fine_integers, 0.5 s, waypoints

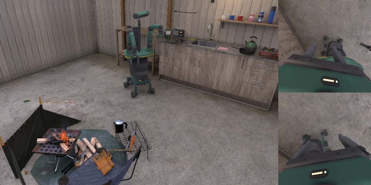R 370 -217 745, 0 0 -100, 0 -100 0, 110. L 380 248 1057, 0 0 -100, -3 -100 0, 62. Base. Camera 3583 -1401 2005, -82 32 -47, 37 93 0
36998,-21699,74481,31401,2,-18,11000,38020,24752,105697,31399,-548,-43,6194,0,0,0

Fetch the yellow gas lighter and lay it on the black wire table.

37023,-21716,74460,31401,2,-10,11000,38064,24728,105684,31399,-548,-55,6194,-8722,-5209,311
